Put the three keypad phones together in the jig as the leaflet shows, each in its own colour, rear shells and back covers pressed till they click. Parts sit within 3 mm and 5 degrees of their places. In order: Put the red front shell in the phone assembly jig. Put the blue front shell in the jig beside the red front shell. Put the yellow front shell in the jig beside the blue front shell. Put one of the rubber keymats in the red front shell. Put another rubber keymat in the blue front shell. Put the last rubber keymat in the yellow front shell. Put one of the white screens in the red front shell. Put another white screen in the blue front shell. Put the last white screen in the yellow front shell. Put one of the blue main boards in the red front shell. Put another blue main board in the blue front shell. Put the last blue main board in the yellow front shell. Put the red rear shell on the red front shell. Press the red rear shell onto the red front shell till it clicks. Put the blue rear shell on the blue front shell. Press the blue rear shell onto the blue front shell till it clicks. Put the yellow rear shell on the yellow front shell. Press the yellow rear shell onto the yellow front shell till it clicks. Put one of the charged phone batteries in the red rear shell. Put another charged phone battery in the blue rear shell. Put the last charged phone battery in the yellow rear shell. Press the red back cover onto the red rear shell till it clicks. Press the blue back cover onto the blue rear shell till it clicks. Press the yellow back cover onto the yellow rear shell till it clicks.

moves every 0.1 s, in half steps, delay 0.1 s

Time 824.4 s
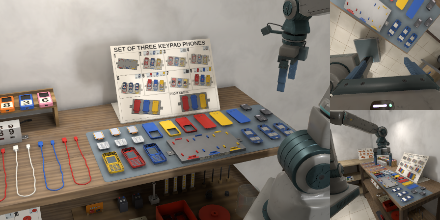C526 R594612531499600500551501586110e618531450

hold
B505500494
B516500479
B531499460
B540498446
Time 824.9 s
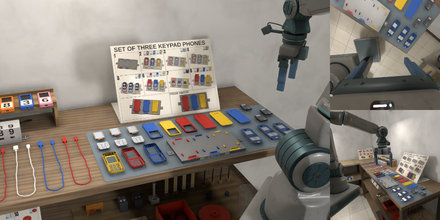C526 R594612533499600500553500585110e617531451

R500500502 B541498445
B532499457
B518499478
R500500498
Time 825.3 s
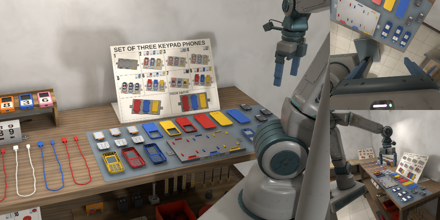C526 R596612541500600500564501577110e607531456

hold
hold
hold
hold
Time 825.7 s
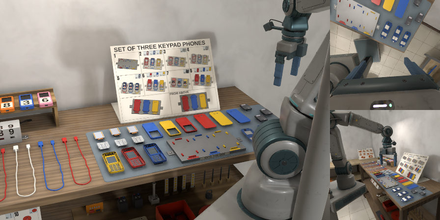C526 R596612541499600500564501577110e606531456

hold
R482504497500502500500
R460510495500504500460
R437514490500506500460
R423518489500506500460
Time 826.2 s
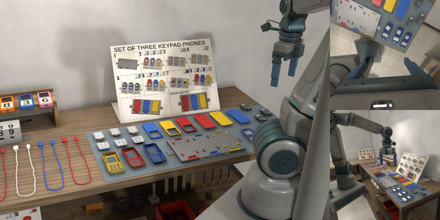C526 R592613540499600500565501576098e605530457

R407522486500508500487
R395526486500510500500
R389528485500510500500
R387528483500510500500
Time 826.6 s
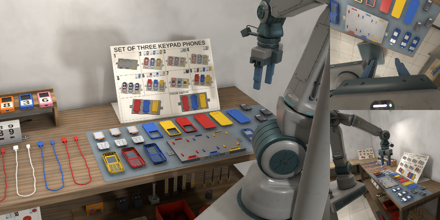C526 R575617538500600500570500572057e595527458

R389528483502510500500
R391530484502510502500e422490512
R401528485500510502500e448496519
R411526487500510502500e488504532
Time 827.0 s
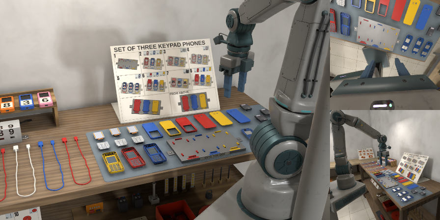C526 R553623534500600500575500567057e580524461

R415526488500508500500e523512553
R409532487500508500500e529516573
R399536487500510502500
R393540486500510502500
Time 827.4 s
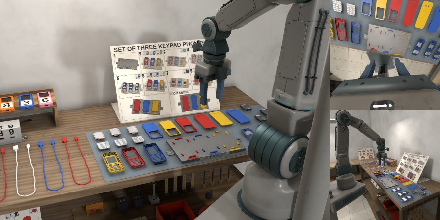C526 R535628531500600500579500562057e580526470

R393542484500510500500
R393546484502510500500
R393548484502510500500
R395552484500510502500
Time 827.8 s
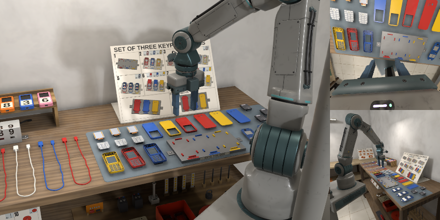C526 R514637528500600500583500556057e576531487

R399556485500510502500
R403562486502512502500
R407566485502510500500e425550563
R417566486500510500500e440564572
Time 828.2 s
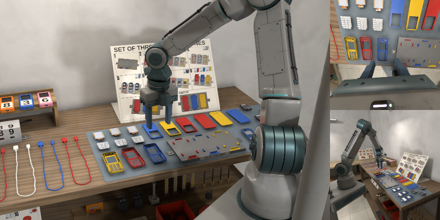C526 R494648525500600500587500549057e562539502

R430562491500508500500e455572575
R449550492500508502500e468562559
R463538493e473542536
R480524496e486524520
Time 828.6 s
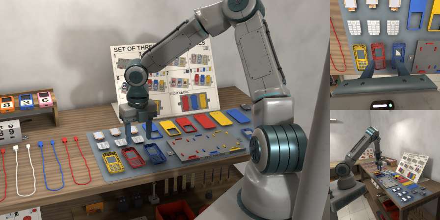C526 R479661523501600500590500544057e552552516

R494514499502500500500e497514514
hold
R502500500
hold
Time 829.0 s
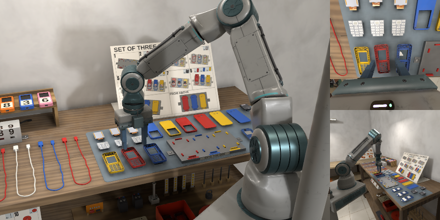C526 R477664522500600500590500543057e550556519

hold
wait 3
R496514487
R492530476e486520512
R492536478e490532522
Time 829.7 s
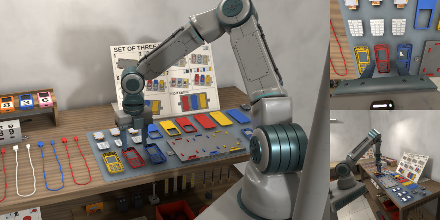C526 R477665522500600500590500543057e549556519

R496532491
R500526500
R500522498
R500512500
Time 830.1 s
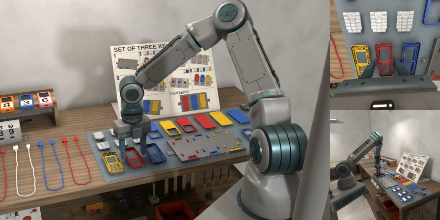C526 R476672519500600500590500543057e547561523

R502504500
hold
R500500500500498500488
hold
